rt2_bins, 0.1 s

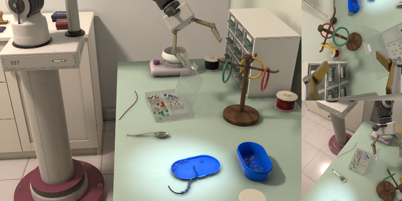R 358 664 187, 52 50 -70, 10 -84 -53, 135. Camera 1561 403 680, -87 5 -49, 7 100 -2

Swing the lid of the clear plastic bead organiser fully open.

0 125 120 135 128 128 127 0
